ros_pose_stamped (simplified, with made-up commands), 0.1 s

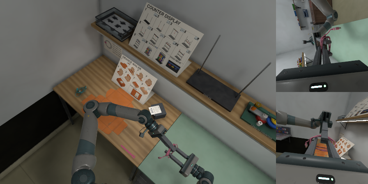R 526 7 1235, 0 100 0, 100 0 0, 40. L 532 -11 1255, 0 -92 -38, 0 38 -92, 6. Base. Camera 68 23 2308, 49 30 -82, 64 -76 11
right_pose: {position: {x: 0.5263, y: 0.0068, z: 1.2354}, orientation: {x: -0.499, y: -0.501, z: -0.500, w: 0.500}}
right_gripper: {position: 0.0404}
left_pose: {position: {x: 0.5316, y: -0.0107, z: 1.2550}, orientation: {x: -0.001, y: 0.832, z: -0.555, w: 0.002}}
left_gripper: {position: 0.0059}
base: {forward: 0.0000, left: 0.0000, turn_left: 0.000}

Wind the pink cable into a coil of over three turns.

right_pose: {position: {x: 0.5267, y: 0.0109, z: 1.2351}, orientation: {x: -0.501, y: -0.501, z: -0.499, w: 0.499}}
right_gripper: {position: 0.0408}
left_pose: {position: {x: 0.5313, y: -0.0064, z: 1.2554}, orientation: {x: -0.001, y: 0.830, z: -0.557, w: 0.001}}
left_gripper: {position: 0.0000}
base: {forward: 0.0000, left: 0.0366, turn_left: 0.000}
